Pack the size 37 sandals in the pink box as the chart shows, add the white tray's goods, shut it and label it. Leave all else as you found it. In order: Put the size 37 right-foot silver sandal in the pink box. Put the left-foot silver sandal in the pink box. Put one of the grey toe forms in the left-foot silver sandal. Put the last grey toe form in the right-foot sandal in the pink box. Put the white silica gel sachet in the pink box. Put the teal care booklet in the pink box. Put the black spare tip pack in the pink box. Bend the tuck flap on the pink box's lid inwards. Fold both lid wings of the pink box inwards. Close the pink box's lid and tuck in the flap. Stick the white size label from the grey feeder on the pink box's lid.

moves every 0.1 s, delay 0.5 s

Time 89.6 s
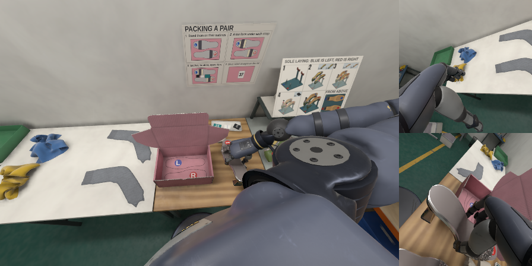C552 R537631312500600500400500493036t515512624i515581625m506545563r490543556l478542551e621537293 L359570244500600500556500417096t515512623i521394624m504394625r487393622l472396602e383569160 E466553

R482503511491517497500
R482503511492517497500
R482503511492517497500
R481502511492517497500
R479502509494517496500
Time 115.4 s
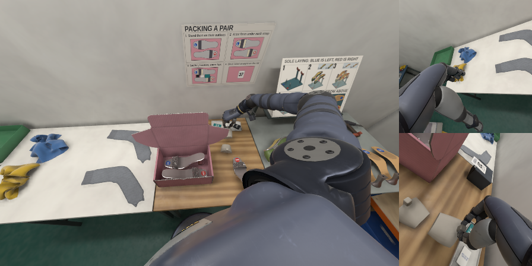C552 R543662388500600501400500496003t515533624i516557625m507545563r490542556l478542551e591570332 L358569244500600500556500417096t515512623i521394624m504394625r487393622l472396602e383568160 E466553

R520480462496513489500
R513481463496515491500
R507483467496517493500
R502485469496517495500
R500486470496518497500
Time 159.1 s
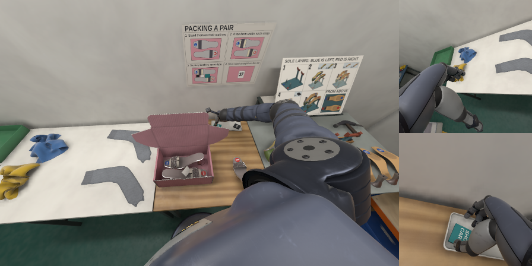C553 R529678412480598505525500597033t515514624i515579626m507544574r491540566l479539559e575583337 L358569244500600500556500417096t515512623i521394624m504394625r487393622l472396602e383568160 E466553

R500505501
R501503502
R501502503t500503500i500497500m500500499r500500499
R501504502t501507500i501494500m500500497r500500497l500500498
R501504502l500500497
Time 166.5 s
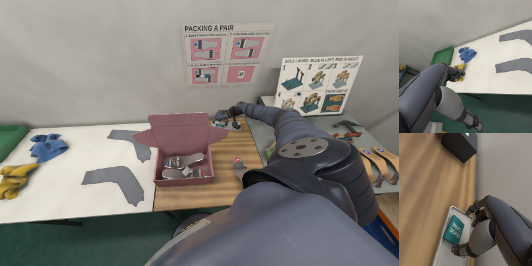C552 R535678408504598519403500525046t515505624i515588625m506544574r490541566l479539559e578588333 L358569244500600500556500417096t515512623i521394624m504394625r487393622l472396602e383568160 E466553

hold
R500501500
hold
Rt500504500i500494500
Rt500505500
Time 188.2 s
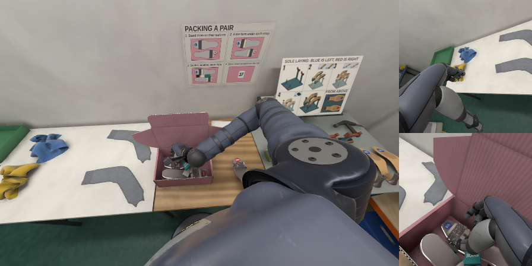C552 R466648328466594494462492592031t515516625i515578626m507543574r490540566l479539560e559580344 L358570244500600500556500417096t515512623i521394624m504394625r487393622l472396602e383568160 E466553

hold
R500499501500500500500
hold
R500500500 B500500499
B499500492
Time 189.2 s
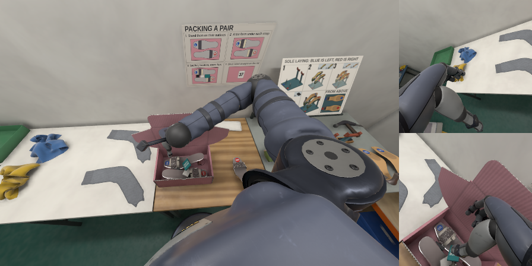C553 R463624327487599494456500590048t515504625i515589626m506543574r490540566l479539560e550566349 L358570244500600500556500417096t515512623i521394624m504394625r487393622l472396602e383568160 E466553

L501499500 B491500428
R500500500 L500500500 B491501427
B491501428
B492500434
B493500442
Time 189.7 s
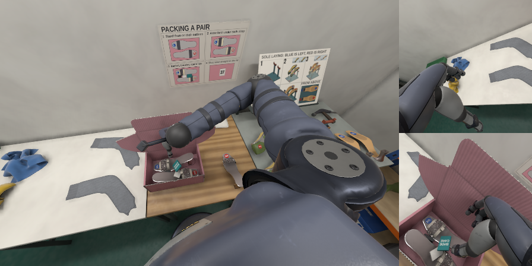C553 R463624327487599494456500590048t515504625i515589626m506543574r490540566l479539560e553566347 L359570244500600500556500417096t515512623i521394624m504394625r487393622l472396602e382568163 E466553

B494500453
B496500466
L499500498 B498500480
R498500499
L499501499
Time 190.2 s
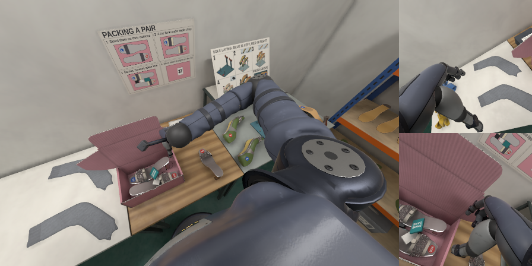C553 R463624327487599494456500590048t515504625i515589626m506543574r490540566l479539560e549566349 L359569244500600500556500417096t515512623i521394624m504394625r487393622l472396602e383568160 E466553

L499500499
hold
hold
L501500500
hold
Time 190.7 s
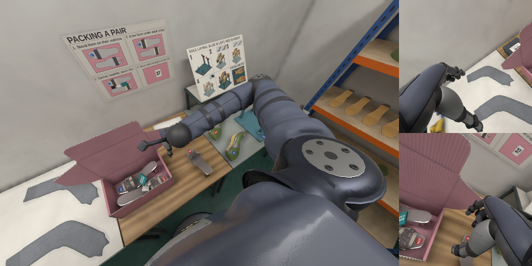C553 R463624327487599494456500590048t515504625i515589626m506543574r490540566l479539560e549567349 L359570244500600500556500417096t515512623i521394624m504394625r487393622l472396602e383568160 E466553

hold
hold
E513499
E540497
E574495
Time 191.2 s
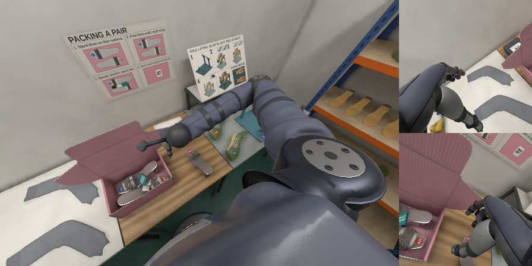C552 R463624327487599494456500590048t515504625i515589626m506543574r490540566l479539560e549567349 L358570244500600500556500417096t515512623i521394624m504394625r487393622l472396602e383569160 E466553

E603494
E616493
E611494
E587495
E553497
hold
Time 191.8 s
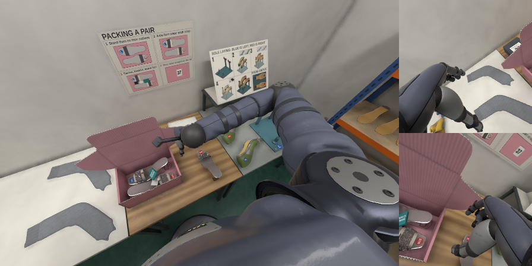C551 R495625333486599498487500599048t515504625i515589626m506543574r490540566l479539560e584567327 L369570287500600500527500404096t515512623i521394624m504394625r487393622l472396602e366569200 E484552

hold
hold
hold
hold
hold
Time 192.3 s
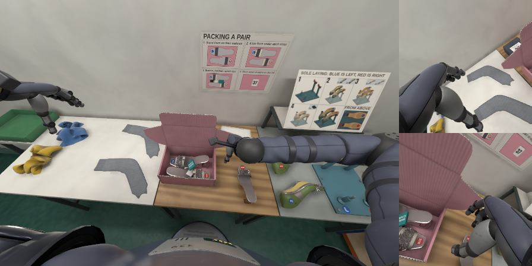C550 R531625328486599503523500597048t515504625i515589626m506543574r490540566l479539560e612567290 L398570330500600500491500400096t515512623i521394624m504394625r487393622l472396602e363569249 E505550

R502487516504496504500t500503500i500497500
R503475533508492509500t500508500i500493500
R504472536509490511500t500503500i500497500
R504475532509489511500t501514499i501487499m500500498r500500498l500500498
R504479527510489511500t500502500i500497500m500500501r499500500l500500499e516491482
R503483523510490511500t500503500i500496500l500501500
R503487517510489511500t500499500i500498500m500500501r500500501l500500501
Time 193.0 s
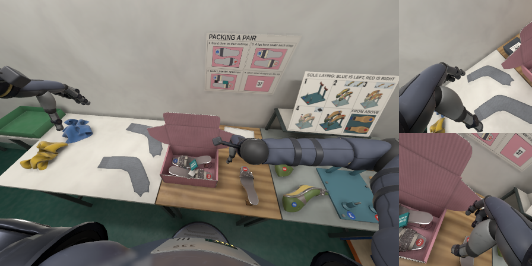C550 R532622332482598507520497598046t515505625i515588626m506543574r490540566l479539560e616565286 L399570331500600500490500400096t515512623i521394624m504394625r487393622l472396602e364569251 E506550

R503491512510489511500t500508499i501490499m500500499r500500499l500500499
R503495508510489511500t500501500i500497500m499500500r501500500l500499500
R503497505510489511500t500509499i500492499m500500498r500500498l500500498
R503498503509489511500t500499500i500504500m500500501r500500501l500500501
R502499503509489511500i500503500
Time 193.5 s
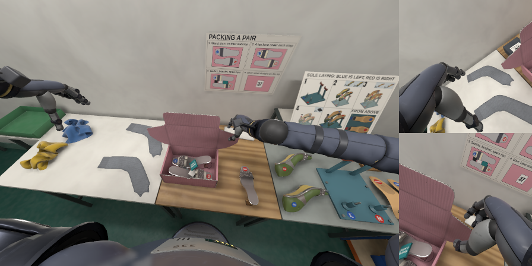C550 R533609349459589518501481598032t515514625i515578626m506543574r490540566l479539559e624562277 L398570331500600500490500400096t515512623i521394624m504394625r487393622l472396602e364569251 E506550

R502499503510489511500
R502500503509489511500t500499500
R502500504509489511500
R501499504509488511500t500501500
R502499504509488510500t500505500i500495500m500500499r500500499l501500499
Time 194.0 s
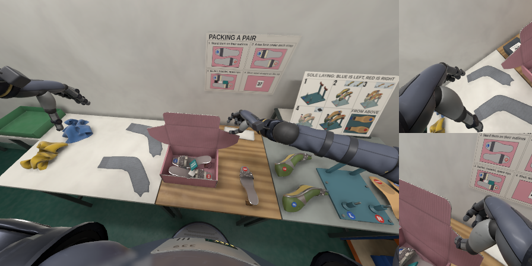C550 R533607352440577521487464593024t515520624i515573625m506543574r490540565l478539559e627566269 L398570331500600500490500400096t515512623i521394624m504394625r487393622l472396602e364569251 E506550

R502499504510489510500t500500501i499500500m500500499r500501500l501500500
R501499503510489511500t500504500i500496500r500500499
R499500503509489510500t500499500i500501500m500500501r500500501
R489499504507491509500
R479499505505493507500
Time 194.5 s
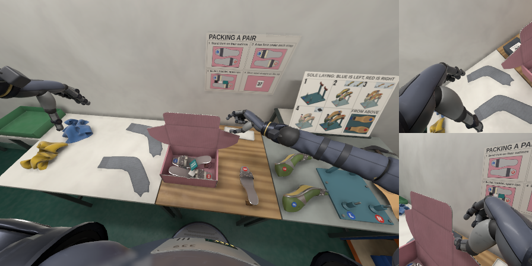C550 R534606354420558517476444579025t515519624i515575625m506543574r490540566l478539559e626573268 L398570331500600500490500400096t515512623i521394624m504394625r487393622l472396602e364569251 E506550

R483500503503496504500
hold
hold
hold
hold
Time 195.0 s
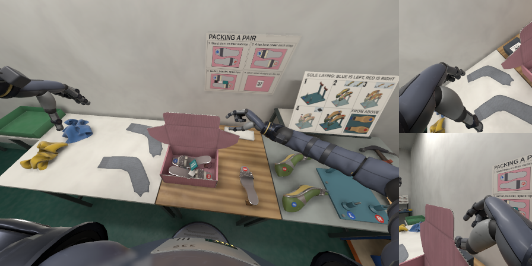C550 R531605355410542510474429566024t515520624i515574625m506543575r490540566l479539560e620581274 L398570331500600500490500400096t515512623i521394624m504394625r487393622l472396602e363569251 E506550

R500500501
R494500501501500500500
R484500501502500500500
R477500501
R475500502501500499500
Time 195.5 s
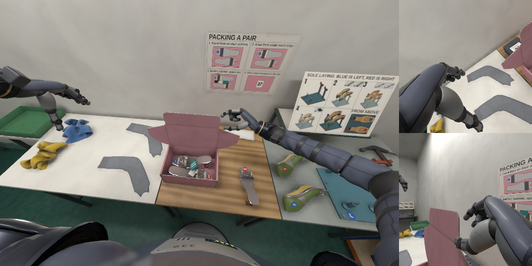C550 R528605356409540509474428564025t515519624i515574625m506543575r490540566l479539560e619582275 L398570331500600500490500400096t515512623i521394624m504394625r487393622l472396602e363569251 E506550

R480500501504499499500t500503500i500498500m500500499r500500499
R490500500510496499500t500508499i500492499m500500498r500500498l500500499
R499500500515494498500t500502500i500498500m500500499r500500499l500501500
R501499500517493498500t501511498i501489498m500500499r500500499l500500499
R501500499517494498500t501513497i502488497m500500497r500500497l500500497
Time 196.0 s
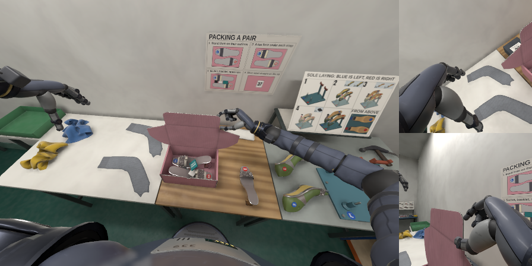C550 R521605356409540510474427563025t515519624i515574625m506543575r490540566l479539560e615584278 L398570331500600500490500400096t515512623i521394624m504394625r487393622l472396602e364569251 E506550

R499500496517496498500t500498500i500501500m500500501r500500501l500500501
R499501494517497498500t499500500i500500501m500500501r500500501l500500501
R499501494518498497500t498502500i500497500m500500499r500501499l500501499
R499501494518498497500t497503500m500500497r500500497
R499502494518498498500t496501500i500497499m500500497r500500497
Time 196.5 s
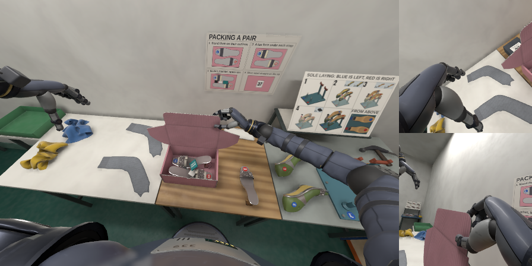C550 R517605356409541511466414539010t517529623i516565624m506543572r490540564l479539558e611586282 L398570331500600500490500400096t515512623i521394624m504394625r487393622l472396602e364569251 E506550

R499503494518498498500t495500500i500499500m500500497r500500497l500500498
R498504493518499497500t495499500i501500500m500501498r500501498
R498504493519500498500t494498500r500501500
R499505493519500498500t493497501i501499500m500500501l501500501
R498506493519499498500m500500502r500500502
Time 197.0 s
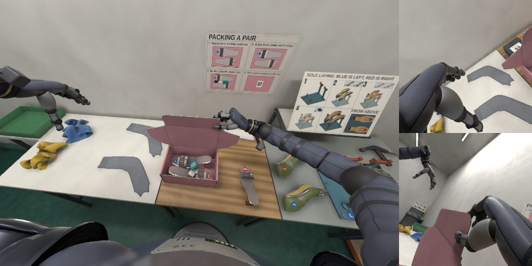C550 R517605354410539521462408507012t521528624i515567625m507543570r490540562l478540557e609589281 L398570331500600500490500400096t515512623i521394624m504394625r487393622l472396602e364569251 E506550

R498507494519500497500m500500503l501499502
R499508495519500497500i501499500r500499502
R499508495519500498500t493496500
R499509496519500498500m500500501l500500501
R499509496519500497500m500500501
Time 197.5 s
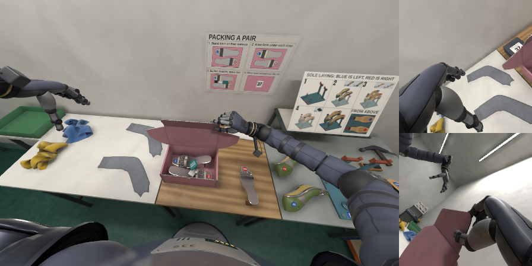C550 R516607350412534532458411480013t523529624i514570625m507544569r490541562l479540556e609592279 L398570331500600500490500400096t515512623i521394624m504394625r487393622l472396602e364569251 E506550

R499509497519500497500r500500501
R499509497518500497500t495499500i501496499
R499510497518500497500t495501500i501494499m500500499r500500499l500500499
R499510498519500498500t496502500i501493499m500500498r500501498l500501498
R499510499519500498500t497505499i502491499m500500497r500500497
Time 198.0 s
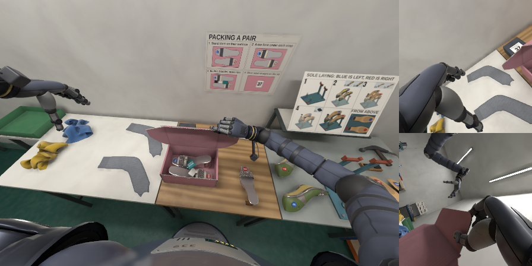C550 R516610347413525542455425451015t520528624i514571625m507544571r490540564l479539558e608595277 L398570331500600500490500400096t515512623i521394624m504394625r487393622l472396602e364569251 E506550

R499510499518500497500t497504499m500500497r500500497l500500498
R499509499518500497500t497502499i501494499m500500497r499500497l500500498
R500509500519500498500t497500500i501497500l500501498
R500509501519500498500t497499500i501498500r500501499l500501499
R500509501518500497500i501499500m499500501r500501501l501500501
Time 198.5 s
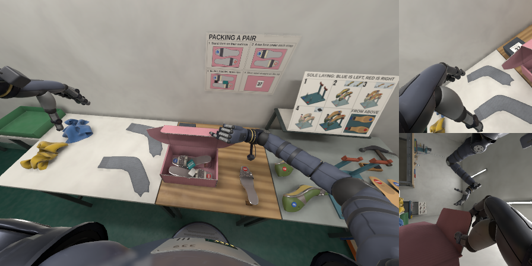C550 R516613346413512549453448429014t519528624i514570625m507544570r491541563l479540557e606598277 L398570331500600500490500400096t515512623i521394624m504394625r487393622l472396602e364569251 E506550

R500507501510500499500t497499500m499500502
R500502501497500504500t497497500i501500500m500499503r500500502l501499502
R500499500487500506500t497494501i500503500m500499504r500498503l500498503e498502500
R500498500483500507500i500503500m500499504r500498504
R500497501483500507500t499494500i500504500m500500502l500500502
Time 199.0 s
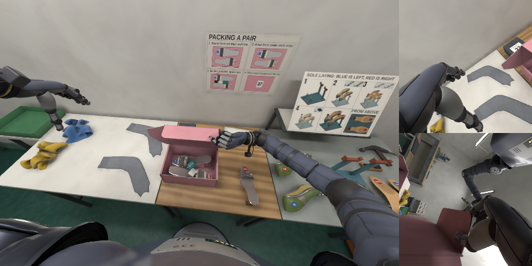C550 R516618345414498550451477416014t519528624i515568625m507544567r490541560l478541554e604600276 L398570331500600500490500400096t515512623i521394624m504394625r487393622l472396602e364569251 E506550

R499498500483500507500i501503500m500501502r500500502
R499498500482499507500t500497500i501504500l500500501
R499498500482499507500t500498500m500501502r500501501l500500501
R499497500483500507500t500497500i500504500
R499497500483500508500i500501500m500500502
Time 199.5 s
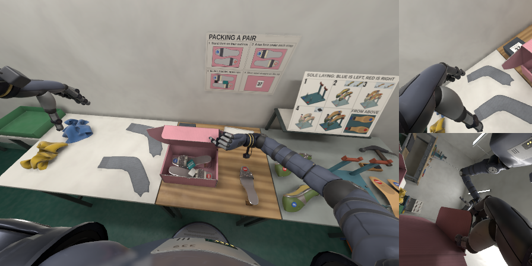C550 R516618345414498551454462420020t515522625i514573625m506542572r490539564l479538558e603602276 L398570331500600500490500400096t515512623i521394624m504394625r487393622l472396602e364569251 E506550

R499498500486500506500
R498499500493500503500i500499500
hold
hold
Ri500499500
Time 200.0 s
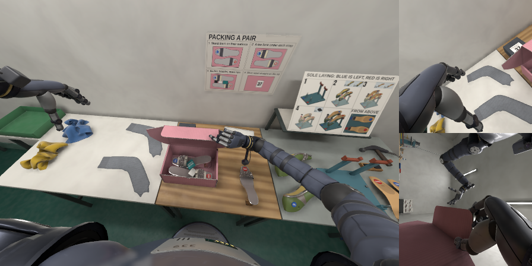C550 R516617345414503550461434436029t515518624i515578625m506544574r490540566l478539559e602604274 L398570331500600500490500400096t515512623i521394624m504394625r487393622l472396602e363569251 E506550

Lm500501500
Rm499500501 Li498500500m500515500r500508501l500501501
Li496500500m500547485r500538496l502520507
Li495500500m501555465r502563471l505552498
Lm502541453r502553450l507562471
Li498500500m502517465r502526452l505541452
Lr501504473
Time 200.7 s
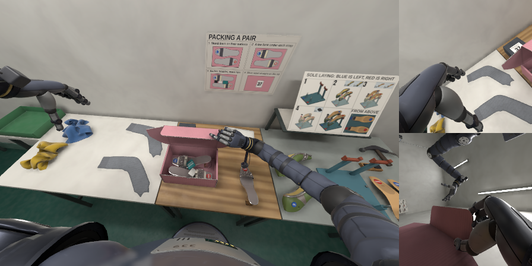C550 R516616345413504550464427443029t515517624i515577625m506543574r490540566l478539559e602605273 L398570331500600500490500400096t515512623i521394624m504395625r487393622l472396602e363569251 E506550

Rm501500500 Lm501501495l500500483
hold
R511500499497500501500t500499500i500501500 L503504503501504499500t500497501i500503501m500500499r500500499l501499498
R534499496493500501500 L510510507502511499500t500489503i500511503m500500497r500500497l501500498
R542496496491501498500 L516514509503516498500t500496501i500504501m500500499r500500499l500500499
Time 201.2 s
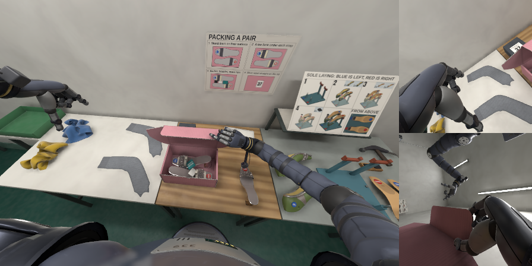C550 R516616345413504550464427443029t515517624i515577625m506544575r490540566l478539559e602605273 L398570331500600500490500400071t515512623i516395624m506456577r489460571l479462569e363569251 E506550

R531493498490502491500 L519515510504518498500t500496501i500506501
R517490500489502486500i500499500 L519515510504518498500t500489502i500513502m500500499r500500499l500499498
R509489501490502484500 L517516510504518498500t500498500i500501500m500500501r500500501l500499500
R505491502490501484500 L515516511504518497500t500491501i500509501m500500499r500500499l501500499
R505491503490501484500 L515516511504518497500t500505498i500495498m500500501r500500501l500500501
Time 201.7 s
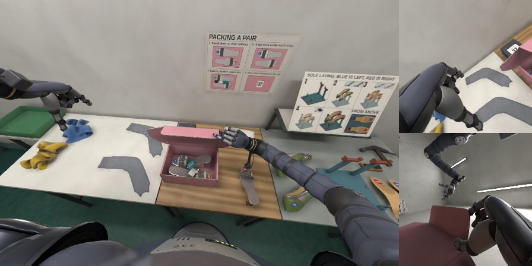C550 R525616344414507550463423448031t515516624i515579625m506544575r490540566l478539559e609601269 L402573333501600502479502402062t515506625i515401626m506456573r490460565l479461560e365571251 E506550

R507491504491500483500t500501500i500499500 L517516511504518497500t500501499i500499499
R508492505491498483500 L519516511504518498500i500497499l500500501
R507493506491496484500 L518515511504518498500t500498499i500502499e497484507
R506494507492494484500 L517515511504518497500t500497500i500503500
R505495509492492484500 L514515511504517497500t500497500i500504500
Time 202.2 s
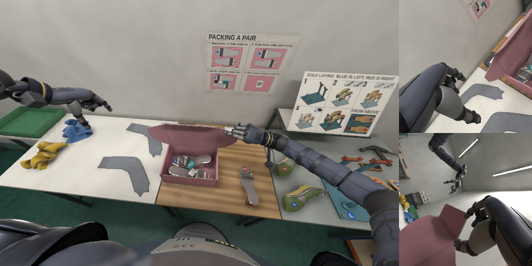C550 R533613345422539548442427464030t515516624i515578625m506544575r490540566l478539559e621587267 L411582339507599507448510415050t515498626i515410627m506456573r490460565l479461559e365572252 E506550

R504496510492490484500 L512514511504517497500t500495500i500505500
R504497510493489485500e486477528 L513513511503517497500
R505498510494489486500e483478529 L513512511503518498500t500496500i500504500
R505498511493489486500e480482527 L511511510503518498500t499496500i499504500
R505498510493489486500e476484529 L509510509503518498500t499496500
